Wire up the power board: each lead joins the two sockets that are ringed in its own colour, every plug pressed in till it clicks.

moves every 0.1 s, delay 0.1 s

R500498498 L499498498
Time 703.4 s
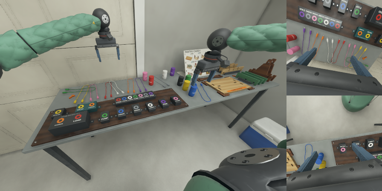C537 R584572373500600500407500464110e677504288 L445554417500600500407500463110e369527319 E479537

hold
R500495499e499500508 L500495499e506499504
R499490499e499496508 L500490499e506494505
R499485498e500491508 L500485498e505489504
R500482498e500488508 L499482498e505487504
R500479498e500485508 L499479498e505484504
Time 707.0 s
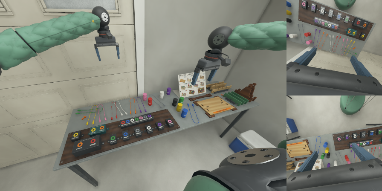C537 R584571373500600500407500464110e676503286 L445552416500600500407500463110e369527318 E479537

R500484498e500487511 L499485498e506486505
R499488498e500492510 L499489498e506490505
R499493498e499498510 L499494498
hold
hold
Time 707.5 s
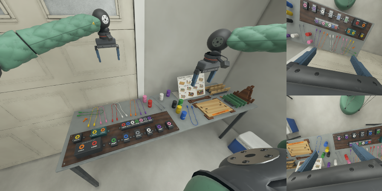C537 R584573373500600500407500463110e677504287 L445554416500600500407500463110e368527318 E479537

L500497498
hold
hold
B501500500
B504499499
B509497498
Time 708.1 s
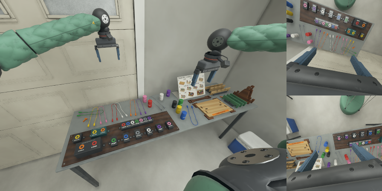C537 R584573373500600500407500464110e676504287 L445554416500600500407500463110e368527318 E479537

B515496497
B520495497
B524493496
B528492495
B531491494
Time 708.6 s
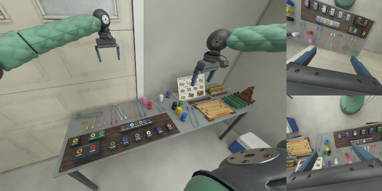C537 R584573374500600500407500464110e676504288 L445554418500600500407500463110e369528320 E479537

B533491494
B534491494
B534491494
B533490494
B533490494
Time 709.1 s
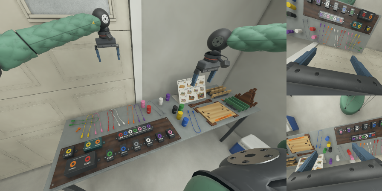C537 R584573373500600500407500463110e677504288 L445554416500600500407500463110e369527320 E479537

B530492494
B527493495
B523494496
B518495497
B513496498
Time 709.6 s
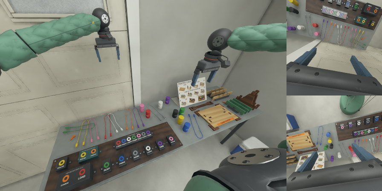C538 R584573372500600500407500464110e677503286 L445554416500600500407500463110e368527318 E479537

B507498499
hold
hold
hold
hold
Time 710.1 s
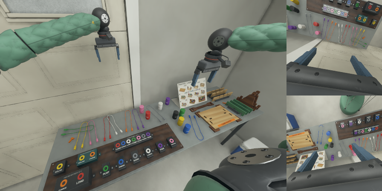C537 R584572372500600500407500464110e677504286 L445554416500600500407500463110e368527318 E479537

hold
hold
hold
hold
hold
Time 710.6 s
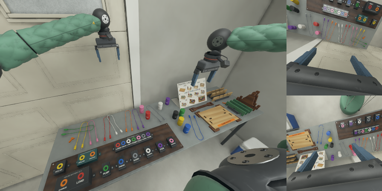C537 R584573373500600500407500464110e677504286 L445554417500600500407500463110e369527318 E479537

R500498497 L499498497 E506504
E526520
E554542
E577559
E579560
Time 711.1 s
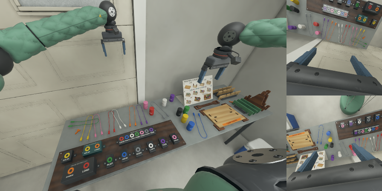C543 R601571362500600500403500476110e682502265 L469552423500600500403500476110e381525336 E486543

E558545
hold
hold
hold
hold
